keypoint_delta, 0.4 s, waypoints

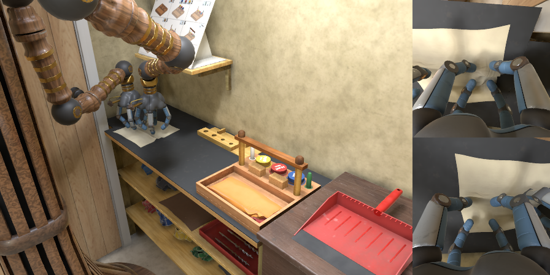R -286 684 1477, -4 100 9, -2 -9 100, 64, tips 0 -42 179, 42 0 179, 0 42 179, -42 0 179. L -395 711 1574, 6 100 -5, -100 6 2, 50, tips 0 39 179, 29 0 179, 0 -31 179, -34 -1 179. Base. Camera 1531, -2 46 89, 100 5 0

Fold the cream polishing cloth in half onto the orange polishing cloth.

R500500501499499498500500498t500500500m500500500r500500500 L496503504505500498495501499t500502501i491500499m500508500r503501500 B500500500
